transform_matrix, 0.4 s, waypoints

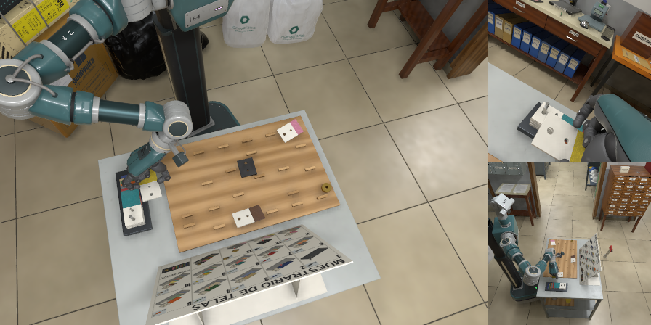R 401 -340 103, 22 -13 -97, -20 -98 8, 28, tips 16 18 107, 16 77 108, 6 45 63, -10 43 56, -22 41 51. Base. Camera 799 -317 946, -35 25 -90, 53 85 3
matrix: 0.955 -0.199 0.221 0.401 -0.174 -0.977 -0.126 -0.340 0.241 0.082 -0.967 0.103; gripper: 0.028; thumb: 0.016 0.018 0.107; index: 0.016 0.077 0.108; middle: 0.006 0.045 0.063; ring: -0.010 0.043 0.056; little: -0.022 0.041 0.051
base: 0.000 0.000 0.000

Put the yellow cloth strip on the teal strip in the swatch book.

matrix: 0.959 -0.276 0.061 0.410 -0.273 -0.961 -0.056 -0.408 0.074 0.037 -0.997 0.087; gripper: 0.012; thumb: 0.016 0.029 0.104; index: 0.018 0.065 0.104; ring: -0.011 0.042 0.056; little: -0.021 0.041 0.051
